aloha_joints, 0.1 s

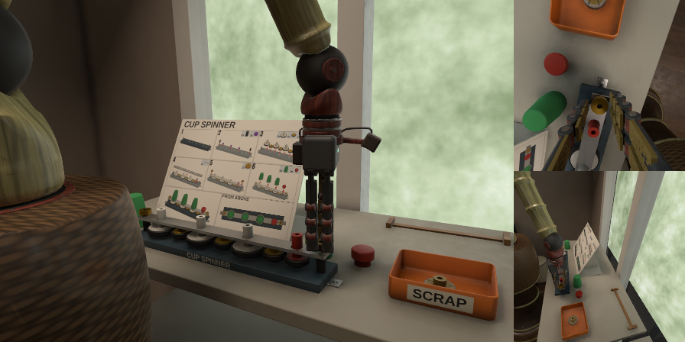R joints 54 12 42 99 1 26 -148, 308 -385 88, 0 0 -100, -100 -5 0, 36. Torso joints 253. Camera -302 -488 338, 92 33 -21, 33 -94 -4
[0.949, 0.211, 0.738, 1.736, 0.011, 0.455, -2.577, 0.27, 0.253]

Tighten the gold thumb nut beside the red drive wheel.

[0.947, 0.210, 0.740, 1.737, 0.010, 0.455, -2.776, 0.18, 0.253]
